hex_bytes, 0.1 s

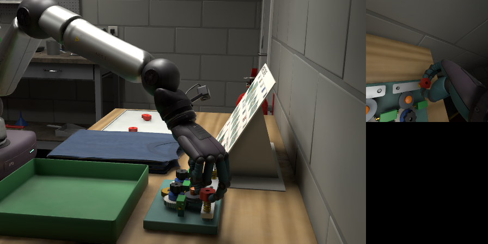R 53 330 796, -1 100 1, 74 1 -67, 24, tips 14 27 124, 23 66 125, 6 67 125, -9 40 60, -20 39 55. Base. Camera 412, 0 24 97, 100 -2 0

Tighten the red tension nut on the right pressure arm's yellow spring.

8017FC7F18037F5A4DE838008008008008008008027F480280180B7F08017FF7F3800800800
